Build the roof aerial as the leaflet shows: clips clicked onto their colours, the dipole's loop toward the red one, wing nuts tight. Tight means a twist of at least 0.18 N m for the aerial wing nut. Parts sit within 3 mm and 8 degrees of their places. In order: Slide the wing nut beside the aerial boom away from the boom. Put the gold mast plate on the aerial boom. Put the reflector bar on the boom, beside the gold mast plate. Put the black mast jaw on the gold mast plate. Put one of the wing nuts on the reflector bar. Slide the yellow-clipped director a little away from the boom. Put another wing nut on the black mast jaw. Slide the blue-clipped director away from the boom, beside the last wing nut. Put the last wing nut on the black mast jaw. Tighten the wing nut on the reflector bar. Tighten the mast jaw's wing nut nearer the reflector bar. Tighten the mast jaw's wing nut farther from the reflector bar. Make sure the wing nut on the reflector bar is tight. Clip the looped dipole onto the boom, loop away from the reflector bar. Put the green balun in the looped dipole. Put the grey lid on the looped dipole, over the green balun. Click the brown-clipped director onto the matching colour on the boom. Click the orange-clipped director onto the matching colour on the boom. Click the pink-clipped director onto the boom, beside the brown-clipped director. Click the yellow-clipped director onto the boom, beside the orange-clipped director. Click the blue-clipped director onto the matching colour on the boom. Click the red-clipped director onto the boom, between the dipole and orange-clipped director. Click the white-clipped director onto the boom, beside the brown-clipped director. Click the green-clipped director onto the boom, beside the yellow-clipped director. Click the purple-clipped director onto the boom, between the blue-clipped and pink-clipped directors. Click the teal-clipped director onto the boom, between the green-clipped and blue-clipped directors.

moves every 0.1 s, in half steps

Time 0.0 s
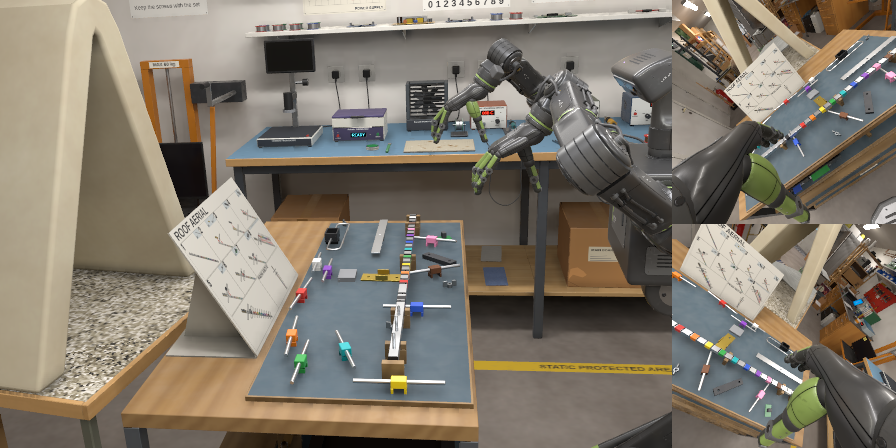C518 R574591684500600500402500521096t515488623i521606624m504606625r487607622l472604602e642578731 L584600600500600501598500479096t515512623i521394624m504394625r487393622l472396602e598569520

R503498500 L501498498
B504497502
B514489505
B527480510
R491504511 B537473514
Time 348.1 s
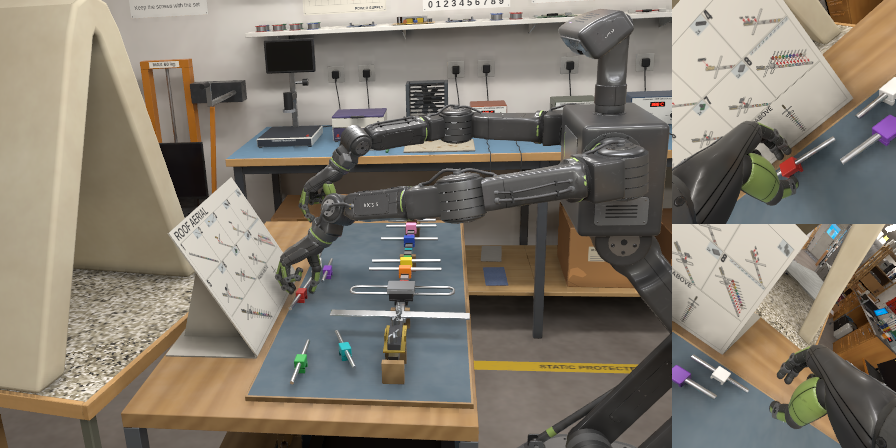C518 R483640695500600500401500512032t514523625i523570625m506570625r490540566l478539559e579590722 L472661626500600502597501477032t515477624i524430625m507430625r490460566l479461559e556597572

L503502500
L503496500500500500500
hold
Lt500494500i500505500m500504500
hold
Li500505500m500504500
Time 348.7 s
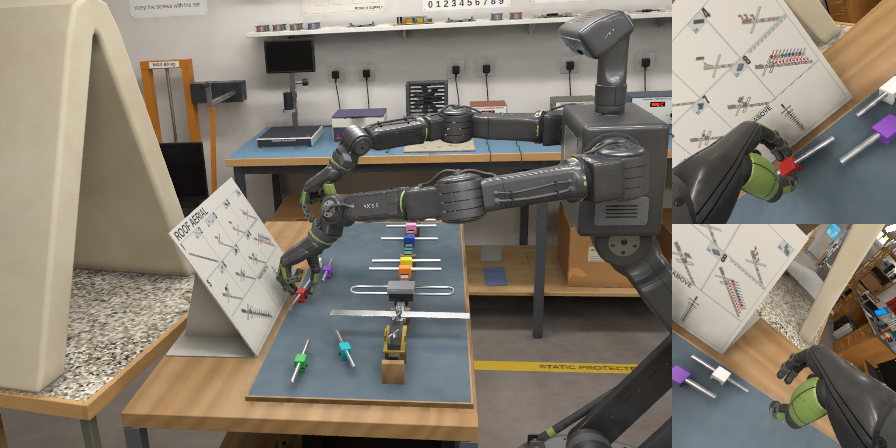C518 R483640695500600500401500512032t514523625i523570625m506570625r490540566l478539559e579590722 L472661626500600502597500477023t515472624i524434626m507433625r490460566l479461559e556597573

Lt500496500i500506500m500504500
Lt500496500i500505500m500504500
Lt500496500i500506500m500504500
Lt500501500i500501500m500505501
Lt501491497i499505498m499503498r500500499
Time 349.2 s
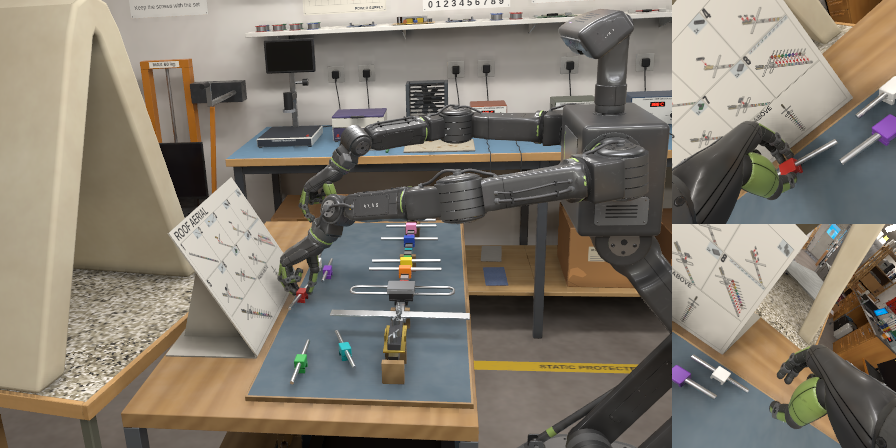C518 R483640695500600500401500512032t514523625i523570625m506570625r490540566l478539559e579590722 L472661626500600502597501477018t515471625i524438626m507438626r490460566l479461559e556597573

Lt502481493i498509496m499507496r500500497l500500497
Lt503473490i498512496m499509495l501500497
R503498497 L503496500i498513496r500500497
R501506487 L503482500t503476491r500500497l501499498
R500518473 L507464498m500510495l500500498
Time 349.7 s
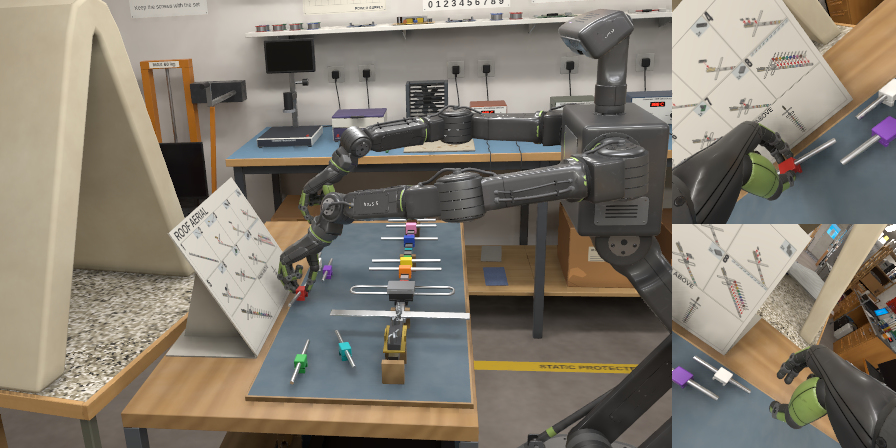C518 R483640694500600500401500512032t514523625i523570625m506570625r490540566l478539559e579590721 L472660626500600502597500477014t515468624i524439626m506438625r490460562l479460556e556596572

R497534452 L521442494500504500500i498513495r500500497l500500498
R494544431 L541432493500512500500r500500497l500500498e505458451
R492548424 L560442489500534500500e513464434
R493546430 L576462487500554500500m499510496r500499497l500499498
R497536446 L583480485500564500500
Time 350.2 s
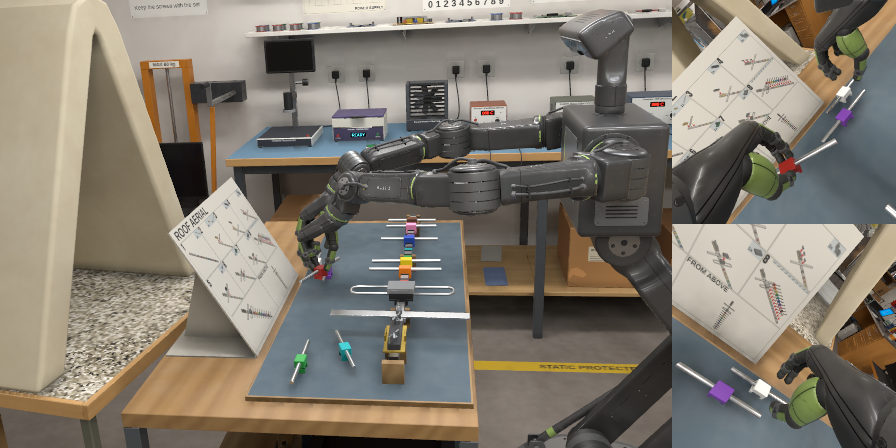C518 R480654675500600500401500512032t514523625i523570625m506570625r490540566l478539559e574597708 L486645624499600501586501450014t515468624i524439625m507438624r490459558l479460553e559588557

R498518466 L583484488501566498500
R501510487 L584492489500566497500r499499499l500499499
L586496490498566499500
L586498490500566500500
L584500489501566498500r500498499e518514468
